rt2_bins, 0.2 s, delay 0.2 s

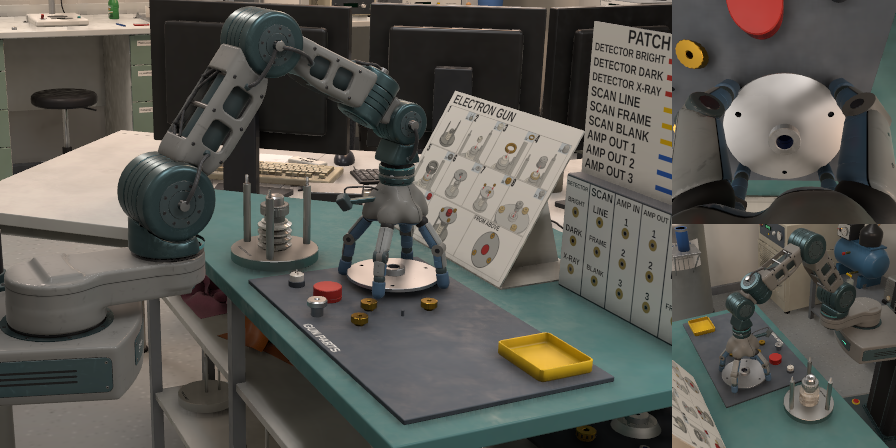R 594 214 27, 0 0 -100, 48 88 0, 154, tips 0 -85 158, 87 0 158, 0 87 158, -86 0 159. Base. Camera 217 -1446 625, 16 94 -29, 99 -16 2

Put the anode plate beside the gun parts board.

0 128 128 128 128 128 128 0 128 127 128 130 128 128 128 129 128 126 128 127 128 128 128
